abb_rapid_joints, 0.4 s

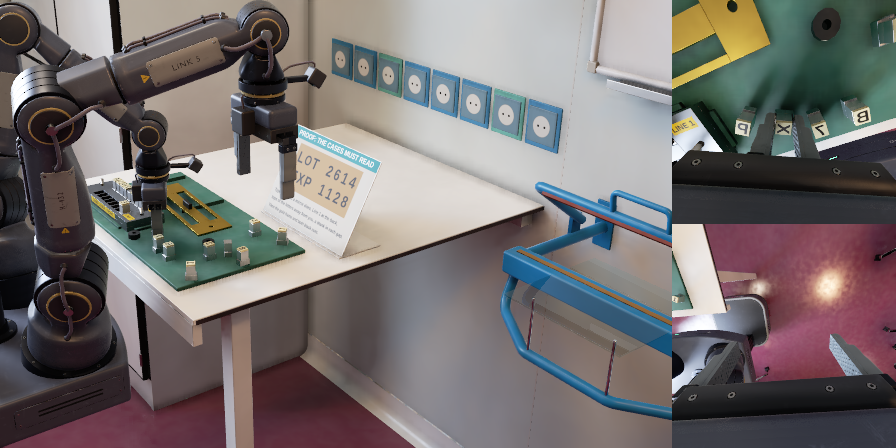R joints 27 -7 10 71 -19 109 -24, 294 -422 338, 0 0 -100, 0 -100 0, 110. L joints -46 23 -26 119 -12 49 3, 355 101 37, 0 0 -100, -46 -89 -1, 21. Torso joints 510. Base. Camera -364 -1476 818, 55 73 -41, 80 -60 1
T_ROB_R: MoveAbsJ [26.8,-6.9,9.7,71.2,-18.9,108.6,-24.3], vmax, fine, tool0;
T_ROB_R: g_MoveTo 110.0;
T_ROB_L: MoveAbsJ [-46.4,22.8,-25.9,118.7,-12.2,48.6,3.2], vmax, fine, tool0;
T_ROB_L: g_MoveTo 21.3;
Set_torso [509.7];
Set_base [0.0,0.0,0.0];

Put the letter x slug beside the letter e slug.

T_ROB_L: MoveAbsJ [-47.2,21.4,-25.9,117.8,-12.4,51.1,3.5], vmax, fine, tool0;
T_ROB_L: g_MoveTo 10.2;
